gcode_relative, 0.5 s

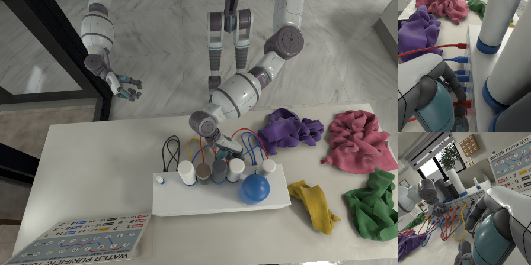R 471 -483 184, 9 90 -43, 98 -1 18, 12, tips 24 35 133, 26 81 136, 9 54 93. L 837 -108 91, 57 -7 -82, 22 -95 23, 0, tips 19 -45 132, 27 -72 137, 9 -56 78. Base. Camera 1081 -206 970, -43 -2 -90, 5 100 -5

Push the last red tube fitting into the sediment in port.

T1 G91 G1 X0.0 Y0.0 Z0.0 A0.0 B0.0 C0.0 S12.4
T2 G91 G1 X-5.3 Y-3.2 Z2.0 A0.0 B-0.2 C-0.3 S0.0
T2 M100 (thumb) -8.2 22.7 11.8
T2 M100 (index) -4.1 -22.7 14.9
M100 (base) 0.1 0.1 0.1
